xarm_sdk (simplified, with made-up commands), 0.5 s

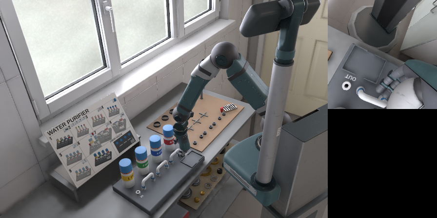R 430 227 122, 65 5 -76, -76 0 -65, 32, tips 15 23 124, 21 70 126, 4 70 125. Base. Camera -571 822 1166, 72 -39 -57, -51 -86 -6
arm.set_servo_cartesian([430.2, 227.3, 122.3, -139.6, 2.2, -87.9])
arm.set_gripper_position(282)
arm.move_thumb(15.0, 23.0, 124.5)
arm.move_index(21.3, 69.7, 125.6)
arm.move_middle(4.4, 70.0, 125.1)
base.move(0.0, 0.0, 0.0)

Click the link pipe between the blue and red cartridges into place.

arm.set_servo_cartesian([429.8, 219.4, 127.3, -138.8, 12.2, -125.4])
arm.move_thumb(15.0, 23.2, 124.5)
arm.move_index(21.3, 69.4, 125.5)
arm.move_middle(4.4, 69.6, 125.2)
base.move(0.1, 0.0, 0.0)
